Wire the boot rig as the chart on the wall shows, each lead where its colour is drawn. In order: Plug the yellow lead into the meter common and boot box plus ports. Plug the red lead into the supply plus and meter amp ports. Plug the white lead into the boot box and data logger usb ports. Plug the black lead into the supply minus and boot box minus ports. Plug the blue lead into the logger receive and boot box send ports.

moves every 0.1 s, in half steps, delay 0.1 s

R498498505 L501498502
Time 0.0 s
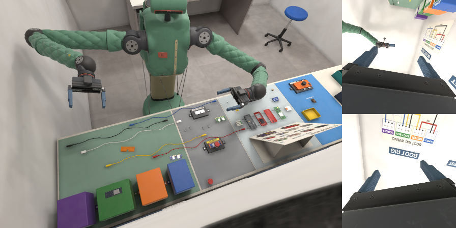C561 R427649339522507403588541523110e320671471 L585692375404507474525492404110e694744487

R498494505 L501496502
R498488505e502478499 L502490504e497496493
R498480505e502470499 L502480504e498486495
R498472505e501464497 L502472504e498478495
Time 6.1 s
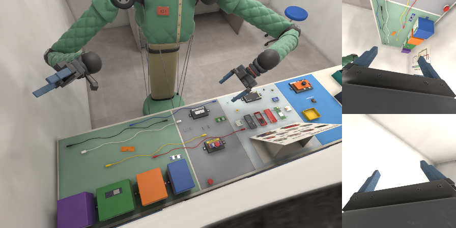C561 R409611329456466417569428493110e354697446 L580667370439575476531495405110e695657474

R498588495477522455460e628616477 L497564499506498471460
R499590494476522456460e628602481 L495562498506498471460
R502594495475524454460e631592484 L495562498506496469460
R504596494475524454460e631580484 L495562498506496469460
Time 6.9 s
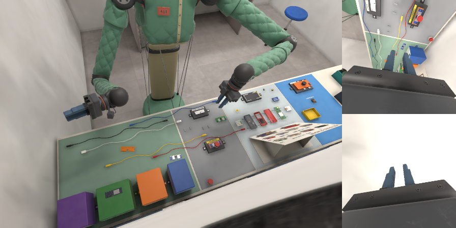C561 R410651325416485448511401511022e406732443 L579695368476595482532490406022e685664458

R507598497477524453500e611530487 L495558498503498472500
R507598497477522453500e610526490 L495560498503498472500
R509596496476520456500e604522492 L493560499502498475500
R509596496476522456500e600516492 L493558499502498475500
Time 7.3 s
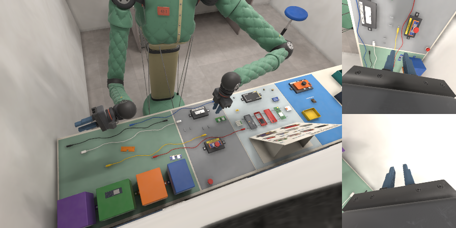C561 R413673324407507463482406530022e428739443 L578708367496599484531486406022e679669450

R507594497475522454500 L495558498502498475500
R507594497475522454500 L494558496501498478500
R508594494475520454500 L495558498500498480500
R508594494475520454500 L493558499500500480500
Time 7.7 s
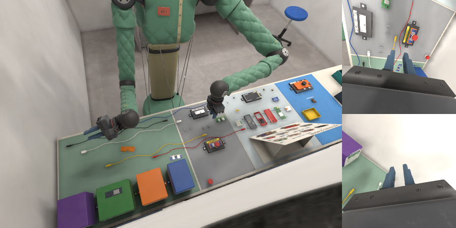C561 R415693322408531475460423550022e447741443 L578721366513598485530482406022e673674445

R507596492475520454500e576498494 L495558498500500480500
R507596492475520454500e570496495 L494558496501500482500
R506594493475520454500 L494558496500498485500
R505594491477520453500 L491558495500500485500
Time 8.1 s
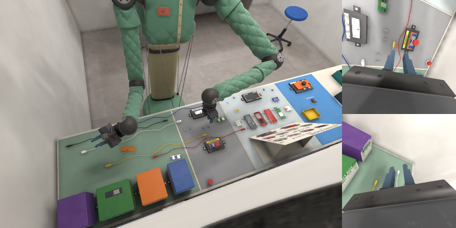C561 R417714320419555479448450569022e463741445 L577735365526596486528479406022e668679441

R504596489477520453500 L492558497500500487500
R504596489475520454500 L492556497500500489500
R501592488476518456500 L494556496500500489500
R500592489475518454500 L494556496500500491500
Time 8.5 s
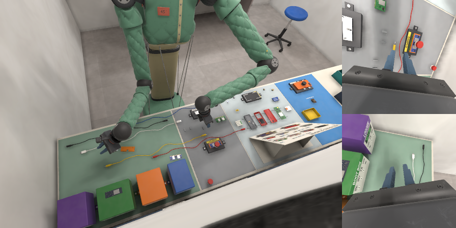C561 R418735318438576478448482584022e475740445 L576748363534593486526476406022e662684438

R497592488476518456500e506498499 L492552497499500494500
R494590487478518457500e477504502 L493548499499500494500
R491580489480516461500e482502499 L493542499
R492570488482512466500 L492536497499502498500
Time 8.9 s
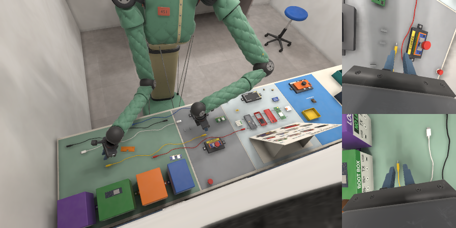C561 R418754315461588471459512590022e475740447 L575759362539591486525475406022e658688437

R497550493487508475500 L497528499499502498500
R498530496493506484500 L498516501
R497510499 L498506501
R496502502
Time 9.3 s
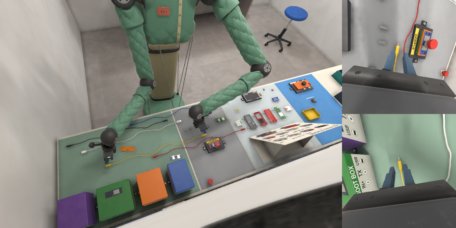C561 R417764313474590466468525591022e477740447 L574765362540591486524475406022e656689437

hold
hold
R498496501
hold
R498496501 L497494503
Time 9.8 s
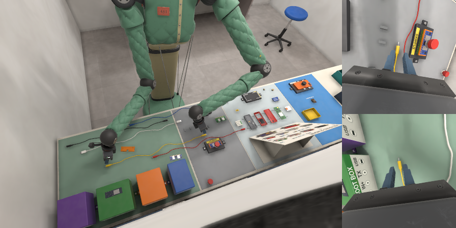C561 R417764313474590466468525591022e477740447 L574765362540591486524475406022e656689437

R496496502
L496494502
R497496503
hold
hold
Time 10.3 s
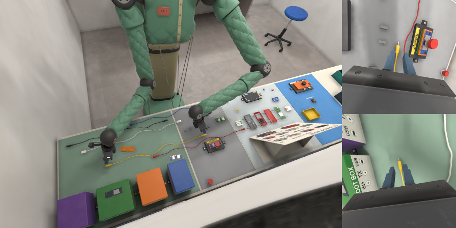C561 R417764313474590466468525591022e477740447 L574764362540591486524475406022e656689437

R497504499503500501500 L501504502504498500500
R498512496507502506500 L502512499511496500500
R498526490516504510500 L507522497519494498500
R498536486522504514500 L510530493526494499500
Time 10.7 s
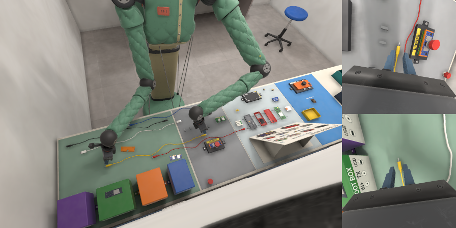C561 R417766312471591470468521592022e476739445 L574766362540591491525480405022e654690435

R498538486523504516500 L512536492528494498500
R498538490520504515500 L509538496526494499500
R498532495513504509500 L506532499517496499500
R499526498506502504500 L503526501509498500500
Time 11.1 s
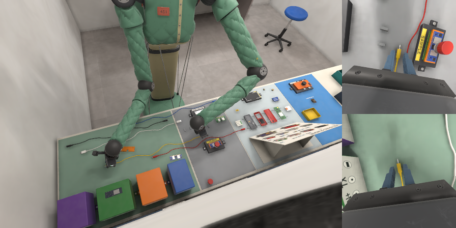C561 R416775309460591485469502595022e473737439 L577775360541591511530498405022e649692432

R501518502 L499518503
R499510503 L499510503
R499504503 L499502503
hold
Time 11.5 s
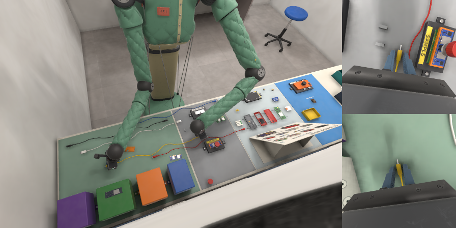C561 R416778309459590487470501595022e473737439 L577779360541590513530500405022e648694432

L500498500
hold
R498498501
hold
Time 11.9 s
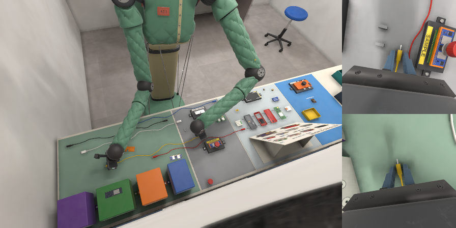C561 R416779309460590487470501595022e473737438 L577779360541591513530500405022e648693432

R498498501500500500478 L499498503499500498478
hold
hold
R499498503
hold
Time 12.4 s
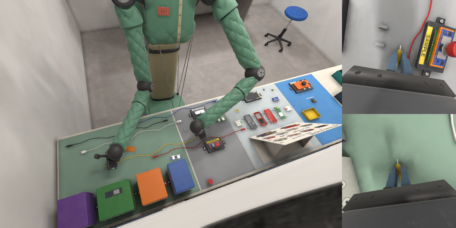C561 R416779309459590487470501595010e472737438 L577779360541590513530500405010e647693432

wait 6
R499500503
hold
hold
R501494502499498498500 L498490501498502501500
R501486502497496497500 L497480499496504500500
R500468500492494497500 L492460497490510498500
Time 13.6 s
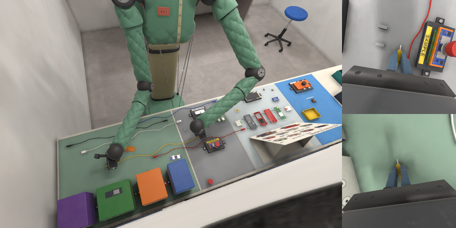C561 R417778309460591485469502595010e473737439 L577777360541590511529498404010e648693432

R500452500489488494500 L486440493486518498500
R501438502487484491500 L476422491482526499500
R501428502486482489500 L466412489479530498500e517440464
R503422501486480489500 L457412489481532498500e508436455
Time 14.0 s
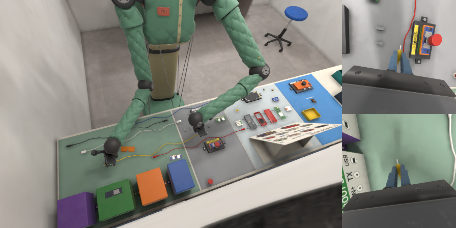C561 R417766309468591473459513590010e473739442 L573763358543590492511486402010e653684429

R503424503488478488500 L447416485484530499500
R502424505489476490500 L432424485488530499500
R504420509491476489500e480500496 L419424482488530499500
R505422515493476490500e479500492 L410432481491530500500e458448431
